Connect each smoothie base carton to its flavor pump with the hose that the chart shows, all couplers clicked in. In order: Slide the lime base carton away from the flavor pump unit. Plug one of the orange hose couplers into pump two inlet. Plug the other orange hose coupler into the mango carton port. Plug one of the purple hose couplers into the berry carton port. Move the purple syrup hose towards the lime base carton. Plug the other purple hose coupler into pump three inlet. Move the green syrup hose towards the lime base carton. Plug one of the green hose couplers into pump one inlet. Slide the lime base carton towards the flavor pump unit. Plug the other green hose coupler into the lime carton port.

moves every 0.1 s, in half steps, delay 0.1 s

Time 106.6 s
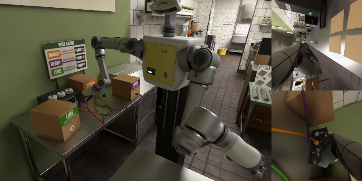C524 R399655543458581542420489441006t516535634i518565636m507548568r489547560e429545585 L595608345560571537447501585013t515470634i517428635m507453580r489457571e562632405

R470502492498450509500t503530488
R475502492496458507500t503530488
R481502494496468504500t503530488
R487502497497478503500t503530488
Rt503530488
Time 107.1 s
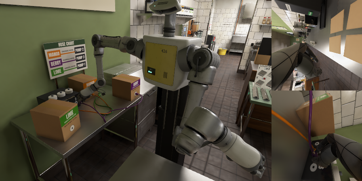C524 R391656540441578521448483416006t516535634i518565636m507548568r489547560e430542587 L595608345560571537447501585013t515470634i517428635m507453580r489457571e562632405

R500500500500496500500t503530488
R501498501t503530488
Rt503530488
Rt503530488
Rt503530488
Rt503530488
Rt503530488
R500504506t503530488
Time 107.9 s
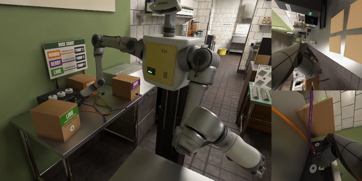C524 R390656540440578519450483415006t516535634i518565636m507548568r489547560e430542587 L595608345560571537447501585013t515470634i517428635m507453580r489457571e562632405

R498524520t503530488
R493536532t503530488
R489530530t503530488
R484516524499500501500t503530488
R487506515t503530488
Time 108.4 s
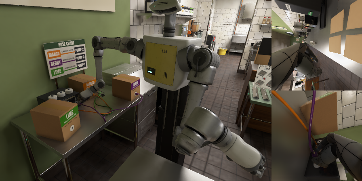C524 R388662545440578519451483415006t516535634i518565636m507548568r489547560e430546586 L595608345560571537447501585013t515470634i517428635m507453580r489457571e562632405

R488500511500500500500t503530488
R488496508t503530488
R488496508t503530488
Rt503530488
R495496503t503530488
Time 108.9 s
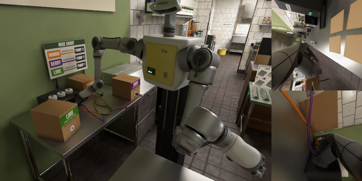C524 R384663548440578519451482415006t516535634i518565636m507548568r489547560e430546586 L595608345560571537447501585013t515470634i517428635m507453580r489457571e562632405

Rt503530488
Rt503530488
Rt503530488
Rt503530488
Rt503530488
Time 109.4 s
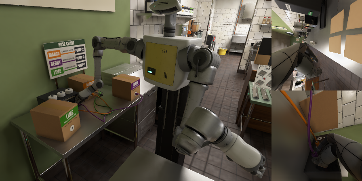C524 R384663548440578519451483415006t516535634i518565636m507548568r489547560e430546586 L595608345560571537447501585013t515470634i517428635m507453580r489457571e562632405

Rt503531487i504469486
R495498503t504532486i505468485
R489498506t504532486
R484498509t503532486
R480498514t503532487
R476496518t503532487
R471496520t503532486
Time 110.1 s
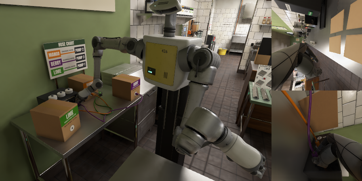C524 R383663548440578518451483415005t516536634i517566635m507548568r489547560e430546586 L595608344560571537447501585013t515470634i517428635m507453580r489457571e562632405

R473498519t503532486
Rt503532486
R486498509t503532486e496498496
R499498501t503532486e495500493 Le499500499
R501498499t503532486
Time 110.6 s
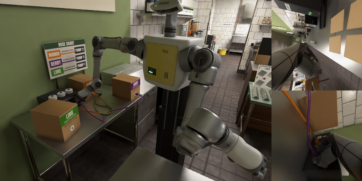C524 R382663549440578518451483415005t516536634i517566635m507548568r489547560e430545586 L595609344560571537447500585013t515470634i517428635m507453580r489457571e562632404

Rt504532486
Rt504532486
Rt504532486
Rt504532486
Rt504532486
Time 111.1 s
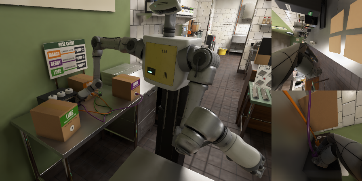C524 R382663549440578519451482415005t516535634i517565635m507548568r489547560e430545586 L595608345560571537447501585013t515470634i517428635m507453580r489457571e562632405

R501496501t504532486
R505498497t504532486
R508498497t504532486
Rt504532486
Rt504532486
Rt504532486
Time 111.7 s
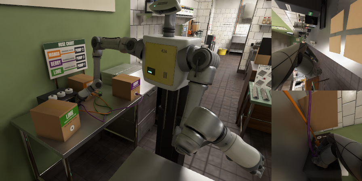C524 R382663549440577519451482415006t516535634i517565635m507548568r489547560e430545586 L594608345560571537447501585013t515470634i517428635m507453580r489457571e562632405

Rt504532486
Rt502522493i504478492
R505498497t501505499i501495499
Rt500499500i500501500
R503498497
R507490498t500500499
R527462497500504500500i500501500
R546440506500514497500t500498499i500504499
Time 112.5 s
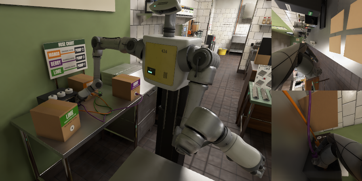C524 R382663549440578519451482415009t516532635i517567636m507548568r489547560e430545586 L595608345560571537447501585013t515470634i517428635m507453580r489457571e562632404

R554442527502534491500t499494500i499507500m500500503r500498504
R554458548502550489500m500500505r500499506
R553478558502558486500m500497506r500499506
R552494562502560486500i500501500m500499507r500499506
R549510562501560484500m500501505r500498505
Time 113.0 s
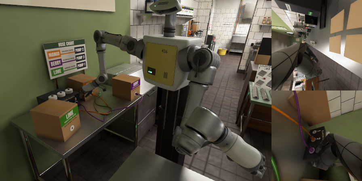C524 R394652555452581534429487431017t515528634i516574636m507548572r489545565e434533590 L595608345560571537447501585013t515470634i517428635m507453580r489457571e562632405

R547522561499558486500m500501505
R544528555498554487500
R538528550498546490500r500500501
R529524539498536493500m499500501
R521518527498526496500
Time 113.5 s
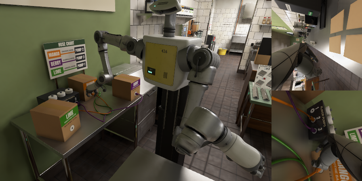C524 R407658572487586549403498477018t515527634i516575636m507547579r489543571e435535591 L595608345560571537447501585013t515470634i517428635m507453580r489457571e562632404

R512508513
R506502505m500500501
R503498500500502500500
hold
hold
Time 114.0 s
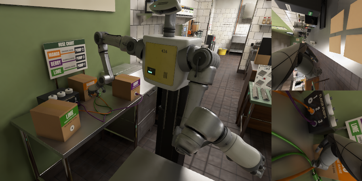C524 R410660576494587549401500489018t515527634i516575636m507547580r489543571e435536591 L595608345560571537447501585013t515470634i517428635m507453580r489457571e562632404

hold
R499514504501498490500t500501501i500497500e493498493
R495532509500496479500t501504501i500495500
R494542510500494473500t501504500
R496542510500494476500t500505499i500494499m500500499r500500499
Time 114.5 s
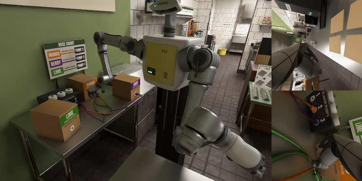C524 R410662577498587549401505488017t515527634i516574636m507547580r489543571e434537590 L595608345560571537447501585013t515470634i517428635m507453580r489457571e562632404

R498536506501496484500t500502500i500499500m500501500r499500500
R501528501r500500501
R503516500499500499500m500500501r500500501
hold
hold
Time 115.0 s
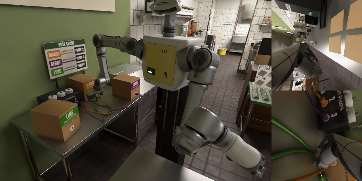C524 R409672578509586549403519485010t515532635i516569635m507547580r489543572e432541588 L595608345560571537447501585013t515470634i517428635m507453580r489457571e562632404

Rt500503500i500498500
Rt501506500i501495500
Rt501506500i501495500
Rt501506500i501494500
Rt501506500i501494500
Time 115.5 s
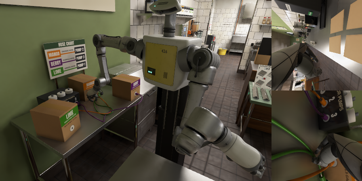C524 R409672578509587549403519485005t516536635i517567636m507547580r489543572e432541588 L595608345560571537447501585013t515470634i517428635m507453580r489457571e562632405

Rt501506500i500494500
Rt501507500i501493500
Rt501508499i501492499
Rt501507498i501494498
Rt502513497i502489497m500500499r500500498
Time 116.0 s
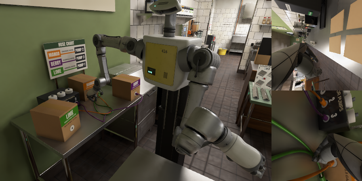C524 R409672578509587549403519485000t516539636i517561637m507547580r489543572e432541588 L595608344560571537447501585013t515470634i517428635m507453580r489457571e562632404

Rt502517495i502485495m500500496r500500497
Rt502519494i503482494r500500497
Rt502519494m500500496r500500497
Rt502519494m500500497r500500497
Rt502519494m500500497r500500497
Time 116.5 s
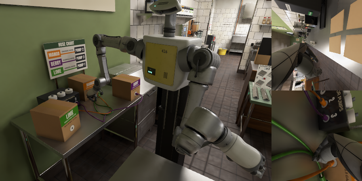C524 R409672578509587549403519485000t517540636i517560637m507547576r489543568e432541588 L595608345560571537447501585013t515470634i517428635m507453580r489457571e562632405

Rt502519494m500500497r500500497
Rt502519494m500500497r500501497
R504502501t502519494m500500497r500501497
R508502491500496500500t502519494m500500497r500501497
R513502477500490500500t502519494m500500497
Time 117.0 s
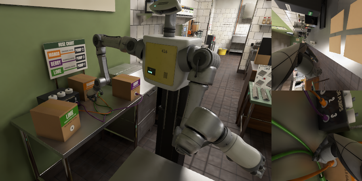C524 R409672578509587549403519485000t517540636i517560637m507547572r489544563e432541588 L595608345560571537447501585013t515470634i517428635m507453580r489457571e562632404

R522502460500482500500t502519494m500501498r500501498
R530502452500476500500t502519494m500501498
R535502448499472499500t502518494m500501499r500502499
R538502448499470499500t502518494m500501499
R542502447499470499500t502518494
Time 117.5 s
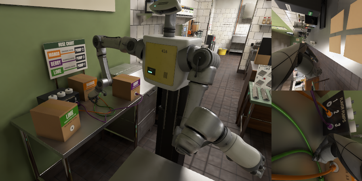C524 R413672569501586550407519469000t517540636i517560637m507548568r489546561e432543588 L595608345560571537447501585013t515470634i517428635m507453580r489457571e562632404

R548502446499470499500t502518494e492522491
R551502449499472499500t502518494
R552502447500472500500t502518494
R555502450500476500500t502518494
R557502451499478499500t502518494
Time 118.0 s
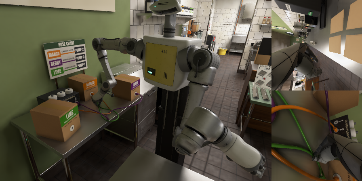C524 R424672556488586549418519447000t517541636i517560637m507549568r489547560e431549587 L595608345560571537447501585013t515470634i517428635m507453580r489457571e562632404

R557502451499480499500t502518494
R555502453499482499500t502518494
R555502456499486499500t502518494e493540483
R554502457500488497500t502518494
R549502460501490499500t502517494
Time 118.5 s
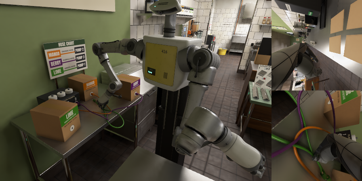C524 R435672545480586546427519434000t517541636i517559637m507549568r489547560e430557585 L595608345560571537447501585013t515470634i517428635m507453580r489457571e562632404

R543502466500492500500t502517494
R530502478499494499500t502517494
R518502489t502518494
Rt502518494
Rt502518494
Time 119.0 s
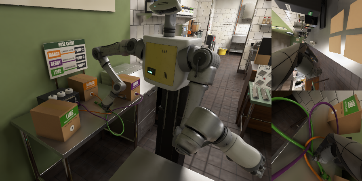C524 R444672538477586545432519429000t517541636i517559637m507549568r489547560e430564582 L595608345560571537447501585013t515470634i517428635m507453580r489457571e562632404

Rt502517494
Rt502517494
R504502498500498500500t502518494
R505502497500490500500t502518494
R505500494499480499500t502518494
R504500493499472499500t502518494
R502500491499470499500t502518494
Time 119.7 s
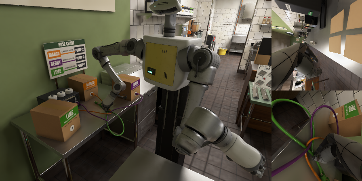C524 R444672537474586543439519423000t517541636i517559637m507549568r489547560e430564583 L595608345560571537447501585013t515470634i517428635m507453580r489457571e562632404

R502500491499472499500t502517495
R504500493499472499500t502517495
R504500496500476500500t502517494e496490496
R504500496500482500500t502517495
R501500496499490499500t501511496i502490497m500500502r500499502
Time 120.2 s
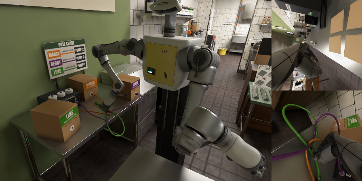C524 R444672535464586536458519411000t517541636i517559637m507549568r489547560e430561583 L595608345560571537447501585013t515470634i517428635m507453580r489457571e562632404

R503496497t501507498i501493498m500499505r500497507
R509480492t500500499i500501499m500497509r500499508
R511462491t500496499i500505499m500499509r500499506
R495450509498504506500t499492498i499509498m500500507r500499505
R471450533498508511500t498488498i499513498m500500502
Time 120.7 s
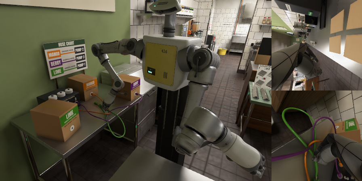C524 R445667534464587534461519410000t517539635i517562636m507547578r489545569e429558584 L594608345560571537447501585013t515470634i517428635m507453580r489457571e562632404

R444462560497512516500t498489499i499511500m500500502
R425478578496516520500t499493500e509440516
R417490587496516520500
R417496584497516521500
R425500575497516519500
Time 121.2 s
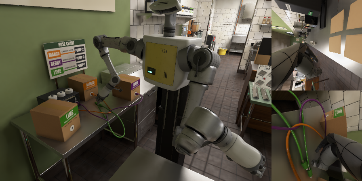C524 R430660549456583536449510414017t515527634i516574635m507547580r489543571e432543589 L595608345560571537447501585013t515470634i517428635m507453580r489457571e562631405

R437502565497514519500
R452504551498510514500
R467504537499506510500
R481500521500504506500
R493498507
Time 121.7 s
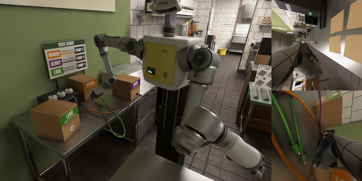C524 R413661565449577539440500420018t515527634i516574635m507547580r489543571e434541591 L595608345560571537447501585013t515470634i517428635m507453580r489457571e562631405

R501498501
hold
hold
hold
R508508500499516499500
R513520501494532498500
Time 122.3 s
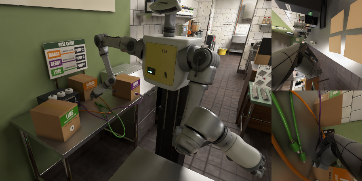C524 R413661566450577540439500421018t515527634i516574635m507547580r489543571e434541591 L595608345560571537447501585013t515470634i517428635m507453580r489457571e562631405

R518532500494542498500
R519538503496542496500e488550484
R513542501497528497500
R506540500t500501500i500499500
R504526498500504500500t501505500i500496500
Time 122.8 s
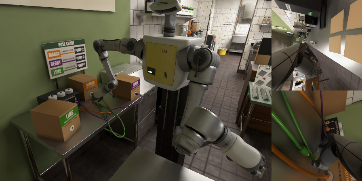C524 R416671566465580549418499442018t515527634i516574635m507547580r489543571e432551588 L595608345560571537447501585013t515470634i517428635m507453580r489457571e562632405

hold
Ri500496500
Rt500503500i500495500
hold
Rt500503500i500495500
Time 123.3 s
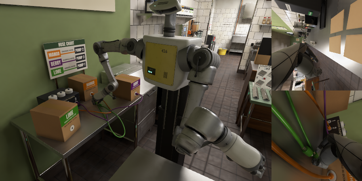C524 R417673566466580549418500443009t516532634i517569635m507547580r489543571e432554587 L595608345560571537447501585013t515470634i517428635m507453580r489457571e562632405

Rt500501500i500499500
Rt501509498i502490497m500500499r500500499
Rt502520493i504480492m500500496r500500497
Rt503528489i505472488
Rt503527489m500500496r500500497
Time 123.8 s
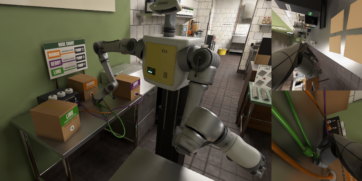C524 R416673566466580549418500443006t516534634i518566635m507547578r489543569e432554587 L595608345560571537447501585013t515470634i517428635m507453580r489457571e562632405

Rt503527489i504473488m500500497r500500497
Rt503527489m500500497r500500497
Rt503527489m500500497r500500497
Rt502526490m500500497r500501497
R503492500t502526490m500500497r500501497
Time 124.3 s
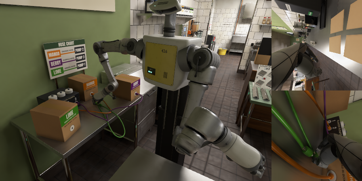C524 R416673566466580549418500443005t516535633i518566635m507547573r489544565e432554587 L595608345560571537447501585013t515470634i517428635m507453580r489457571e562632405

R501478501t502527490m500500497r500501497
R498458496501498501500t503527489m500500497
R493434483497494503500t503527489m500501497r500501498
R478418464493490507500t503527489
R461418439489484512500t503527489r500502499
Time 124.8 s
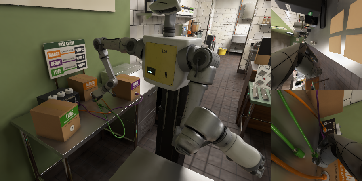C524 R415663564463580548419498441005t516535634i518566635m507548568r489545561e433548589 L595608345560571537447501585013t515470634i517428635m507453580r489457571e562632405

R444430418488478513500t503527489
R434446409485476514500t503527489
R426462405484474515500t503527489e485488484
R422478404482474514500t503527489
R419490401482476514500t503527489
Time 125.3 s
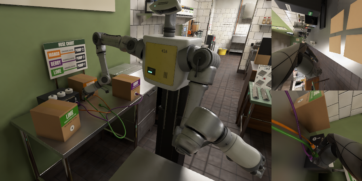C524 R398649542446579529433482428006t516535633i518566635m507548568r489547560e432538588 L595608345560571537447501585013t515470634i517428635m507453580r489457571e562632405

R416500404482478511500t503527489
R417504410484480509500t503527489
R423506421486482506500t503527489e474534466
R435508432489484506500t503527489e474534463
R450506448490488505500t503527489
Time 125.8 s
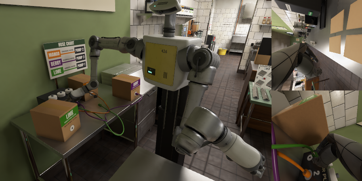C524 R378650520437577510448468421006t516535633i518566635m507548568r489547560e426545581 L595608345560571537447501585013t515470634i517428635m507453580r489457571e562632404

R468504466493492505500t503527489
R485500484t503527489
R498498493t504527489
R501496499t504527489
Rt504527489
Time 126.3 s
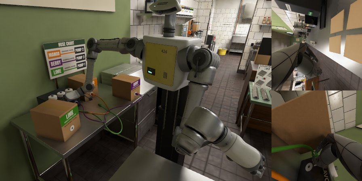C524 R370651512434575503454463420006t516535633i518566635m507548568r489547560e423549577 L595608345560571537447501585013t515470634i517428635m507453580r489457571e562632404

Rt504527489
Rt504527489
Rt504527489
Rt504527489
R501508501500502497500t504527489
R500534506501506496500t504527489
R499554507501508496500t504527489
R495554509503508497500
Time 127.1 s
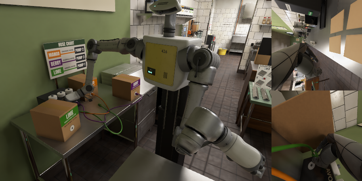C524 R370656512436577505451464421006t516535633i518566635m507548568r489547560e423551576 L595608345560571537447501585013t515470634i517428635m507453580r489457571e562632404

R491540510503506497500
R489518512
R489504509
R488496511e495496493
R488496508
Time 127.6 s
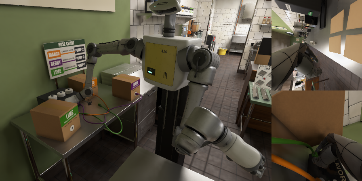C524 R367663515438578507448466422006t516535633i518566635m507548568r489547560e422558574 L595608345560571537447501585013t515470634i517428635m507453580r489457571e562632404

hold
R495498506
hold
hold
R492498506
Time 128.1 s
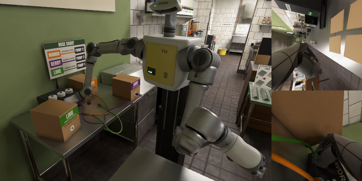C524 R366663516438578507448466422006t516535633i518565635m507548568r489547560e422557573 L595608345560571537447501585013t515470634i517428635m507453580r489457571e562632405

R486498509t505529488i504471487
R480498514
R477498517
R471496520
R467498525t503529488i504470486
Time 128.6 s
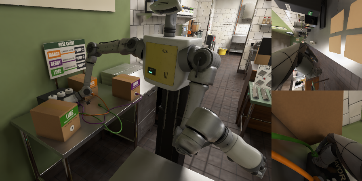C524 R364663517438578507448466421005t516535633i518565635m507548568r489547560e422557574 L595609344560571537447500585013t515470634i517428635m507453580r489457571e562632405

R471498520t503529488
R477496517t503529488
R489498509t503529488
R501498501t503529488
R503498500t503529488
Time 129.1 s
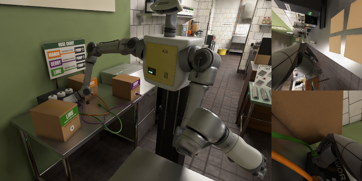C524 R363663517438578507448466422005t516535633i518565635m507548568r489547560e422557574 L595609344560571537447500585013t515470634i517428635m507453580r489457571e562632405

Rt503529488
Rt503529488
Rt503529488
Rt503529488
R504498501t503529488
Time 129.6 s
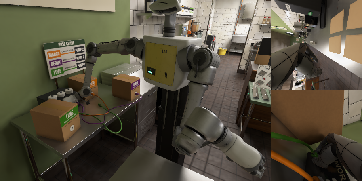C524 R363663517438578507448466422006t516535634i518565635m507548568r489547560e422557574 L595608345560571537447501585013t515470634i517428635m507453580r489457571e562632405

R507498498t503529488
Rt503529488
R507498498t503529488
Rt503529488
Rt503529488
Rt502523492i503477491
Rt501508498i501492498
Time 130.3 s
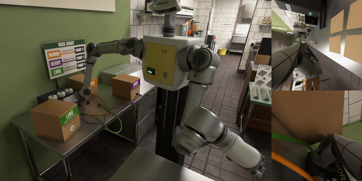C524 R363663517438578508448466422006t516535634i518565635m507548568r489547560e422557574 L594608345560571537447501585013t515470634i517428635m507453580r489457571e562632405

R504498498t500499500i501500500
R503498500i501500500
R506492500i500501500
R520468499500502500500t500500499
R535436497501508501500t500498499i500502499e505454518
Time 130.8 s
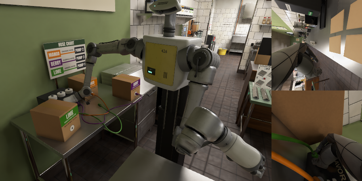C524 R364663517438578507448466422009t516533634i518567635m507548568r489547560e422557574 L595608345560571537447501585013t515470634i517428635m507453580r489457571e562632405

R539400495504524501500t499494500i499506500m500500502r500499503e505436518
R535382491507540498500m500498507r500497506e504430514
R524374476511552497500m500499509r500497507e494446495 Le498500496
R514380457514556496500i499503500m500499508r500498507e480470471
R503396430515558495500t499495501i499505500m500500505e457502435
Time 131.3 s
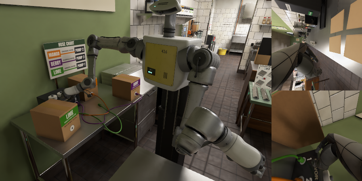C524 R371639515443578525430469436016t515527634i517573635m507547574r489544566e423542577 L595608345560571537447501585013t515470634i517428635m507453580r489457571e562632404

R497414407515558492500t499492500i500508500r500500503
R491436387516558491500t498490500i500510500m499500502r500500502
R487452373516558488500t498489500i500511500
R482468364515556486500t498489500i500511500e448550315
R481478362512554487500t499491500i500509500e464536302
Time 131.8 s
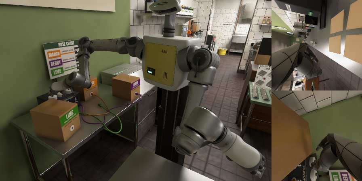C524 R370620493471577557405482475033t513517634i516585635m506546580r489543571e410548552 L594608345560571537447501585013t515470634i517428635m507453580r489457571e562632404

R481488365512552487500i500505500e482512294
R479492367509550487500e500486286
R480494372506546487500e522474295
R482498382503544487500e545482296
R486522413500532492500e553512338
